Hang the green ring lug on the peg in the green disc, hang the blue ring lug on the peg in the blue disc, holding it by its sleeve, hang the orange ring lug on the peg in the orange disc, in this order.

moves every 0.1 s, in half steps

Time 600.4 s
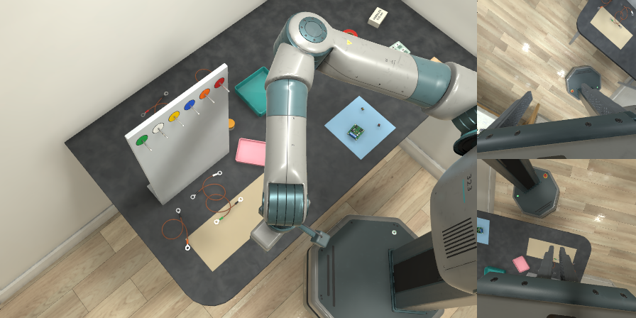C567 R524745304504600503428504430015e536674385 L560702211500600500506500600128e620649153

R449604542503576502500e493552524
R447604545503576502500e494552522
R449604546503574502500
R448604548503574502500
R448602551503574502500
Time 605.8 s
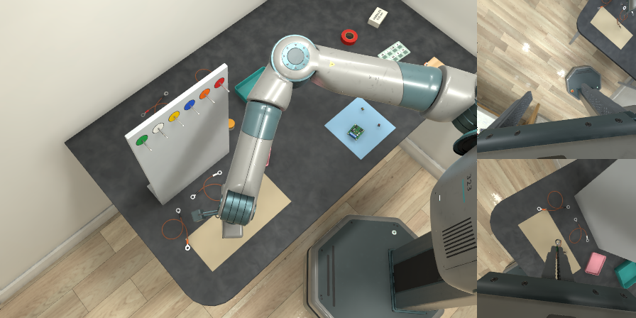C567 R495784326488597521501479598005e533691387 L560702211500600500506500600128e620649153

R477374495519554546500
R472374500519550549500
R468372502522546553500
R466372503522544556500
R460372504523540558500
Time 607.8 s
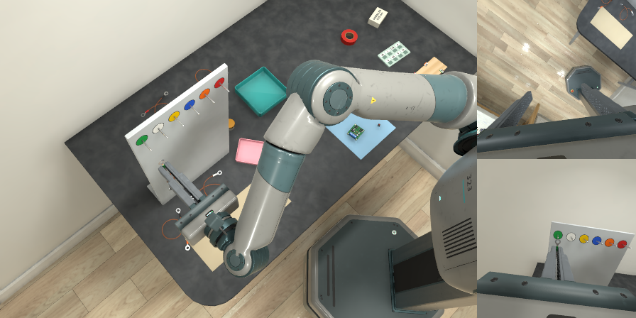C567 R462716334434515573574500567005e540660349 L560701211500600500507500600128e620648153

hold
hold
hold
hold
R507496504
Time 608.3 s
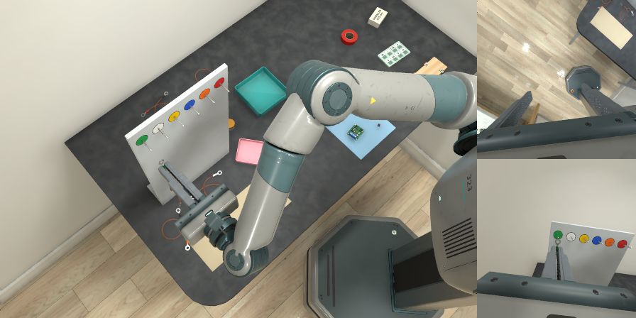C567 R462716334434515573574500567005e540660349 L560702211500600500506500600128e620648153

hold
hold
hold
R502498504
hold
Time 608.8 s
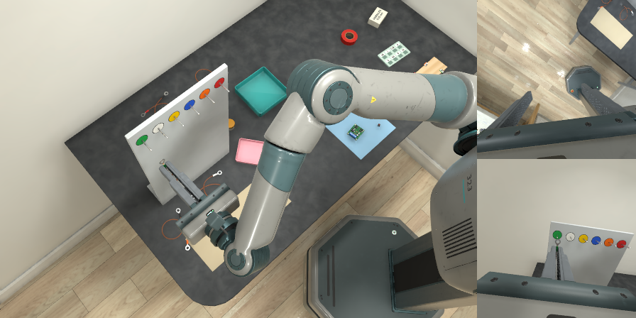C567 R463716334434515573574500567005e540660349 L560702211500600500506500600128e620648153

hold
hold
hold
hold
hold
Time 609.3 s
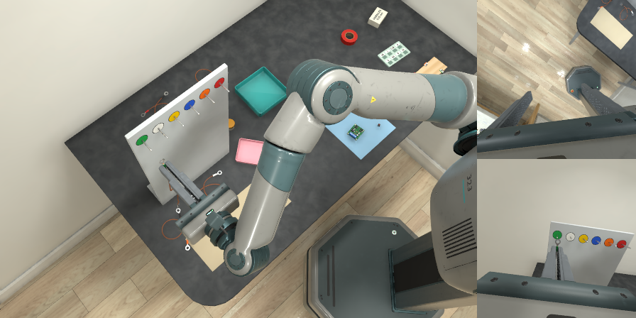C567 R463716334434515573574500567005e540660349 L560702211500600500506500600128e620648153

hold
hold
R491500515
R479502527
R471502536
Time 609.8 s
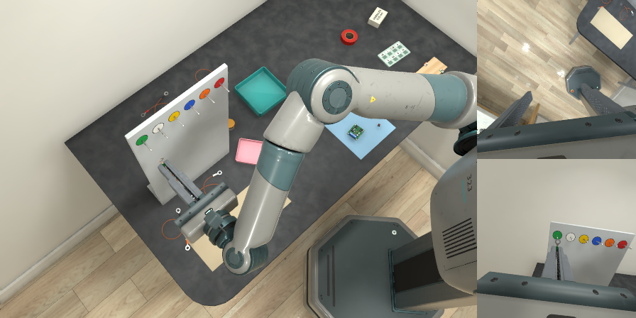C567 R461716335434515573574500567005e540660350 L560702211500600500506500600128e620648153

R471502536
R477502530
R484500523
R488500516
R491500515
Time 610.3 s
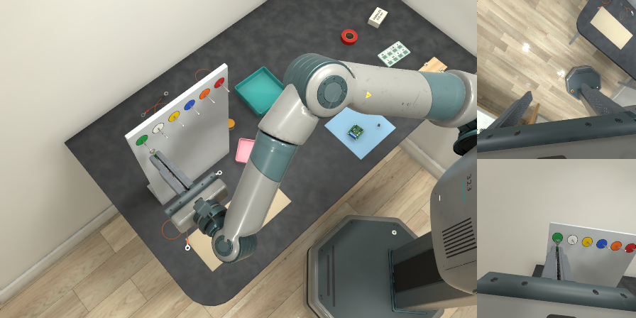C567 R457717341434515573574500567005e539661353 L560702211500600500506500600128e620648153

R490500517
R488500521
R487500522
R484500523
R486502519
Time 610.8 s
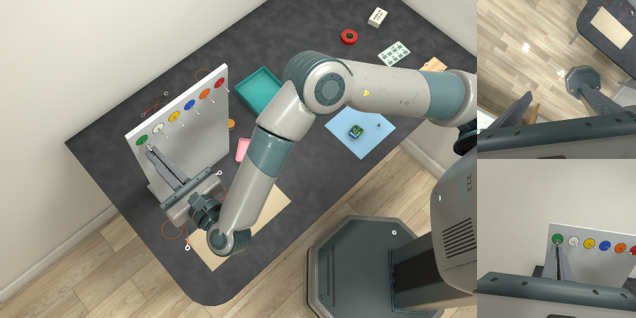C567 R454717344434515573574500567005e539662355 L560702211500600500506500600128e620648153

R491502515
hold
R499500506
hold
hold
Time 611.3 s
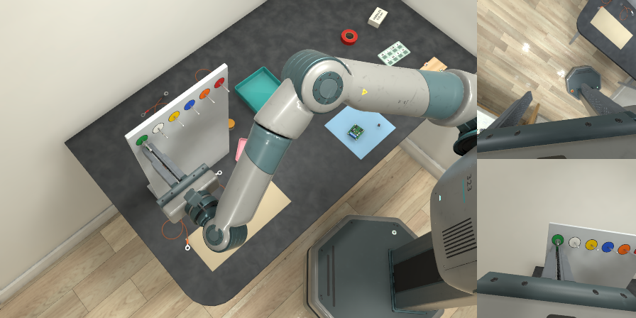C567 R452718346434515573574500567005e538663356 L560702211500600500506500600128e620648153

hold
R503498502
hold
hold
hold
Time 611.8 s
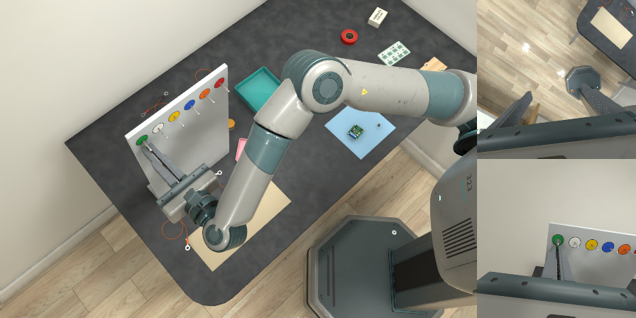C567 R452718346434515573574500567005e538663356 L560702211500600500506500600128e620648153

hold
hold
hold
hold
R503498502500500500522
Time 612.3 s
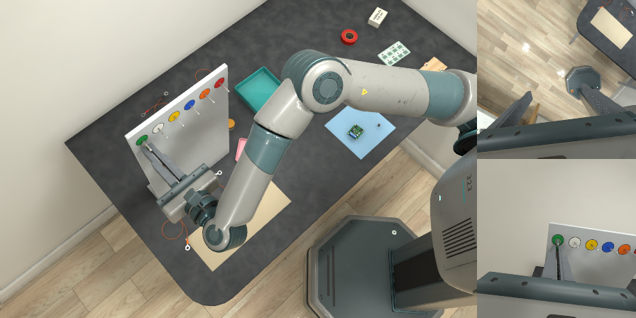C567 R452718346434515573574500567005e538663356 L560702211500600500506500600128e620648153

hold
hold
hold
R507498497
R515496490
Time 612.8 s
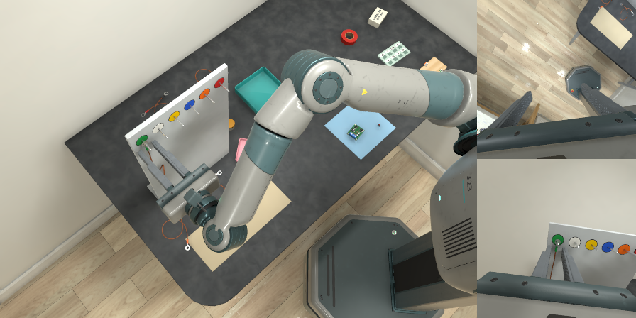C567 R452718346434515573574500567027e538663356 L560702211500600500506500600128e620648153

R529492475e506492475
R546488455
R565490455497500498500
R584500474490500489500
R596514507480502479500
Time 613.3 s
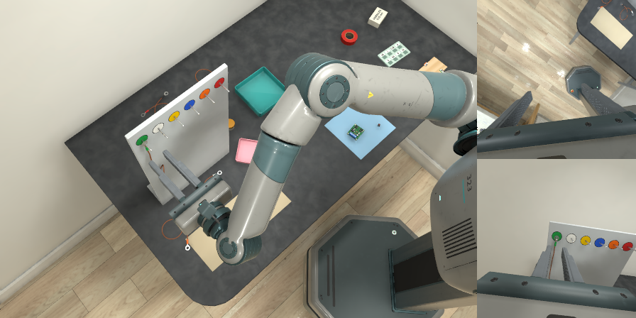C567 R460717339434516573574500567027e540659353 L560702211500600500506500600128e620648153

R603526539471502466500
R604530563467502459488
R606534576465502453500
R604534584465500450500e528468650
R605536589467498447500e536476660
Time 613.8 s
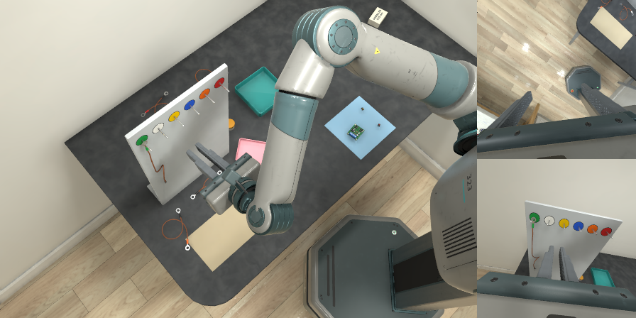C567 R479722348442546567573495568015e543651375 L560701212500600500507500600128e620648153

R603536596469494446500e544484667
R604536603470490445500e551496674
R604536610472486446500e563506678
R602536618474482447500
R599538623478478447500
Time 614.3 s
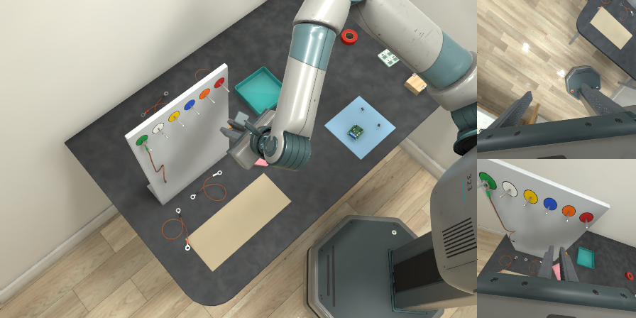C567 R498729367459575552564484575015e554649408 L560702211500600500506500600128e620649153

R594538627480474448500
R587538630482470449500
R581538633482466452500e608554654
R569540638485462456500
R555542641485458458500
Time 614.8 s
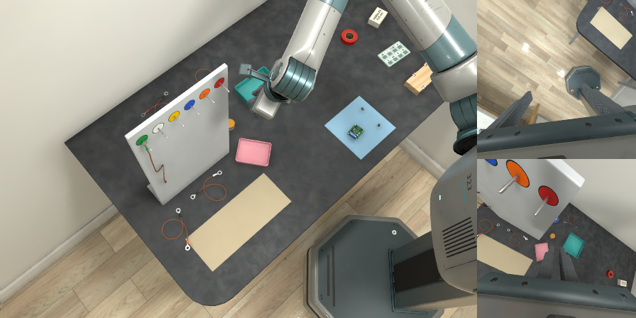C567 R514737392477591536541476588015e573658439 L560702212500600500506500600128e620649153

R537548639486456461500
R515556640487454464500e580570584
R490566632489452468500
R462576620490448470500
R442588603491446473500
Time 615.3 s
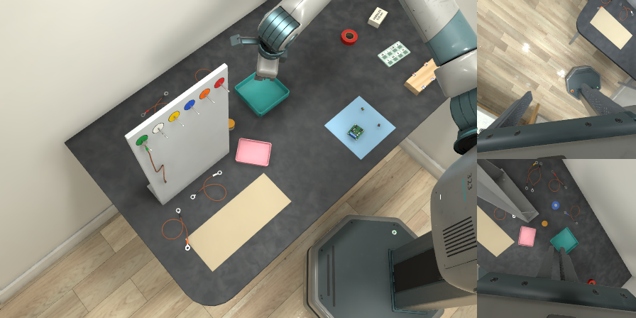C567 R516748418491597522507478597015e588672456 L560701212500600500506500600128e620649153

R427596586491444476500
R419604575492444479500
R416608566493444481500
R416614561493442484500e427552463
R418618558494442487500e423562458
